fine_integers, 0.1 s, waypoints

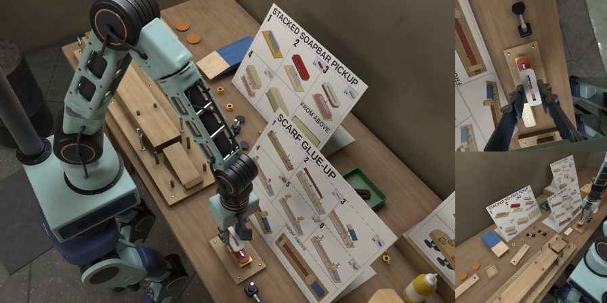R 250 -312 97, 0 1 -100, -100 0 0, 28. Base. Camera -23 -699 1110, 32 49 -81, 85 -53 1
24968,-31164,9679,-22161,22197,102,2790,0,0,0

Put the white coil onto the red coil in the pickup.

25499,-33082,8048,-22308,22115,-117,1708,6,-55,-4
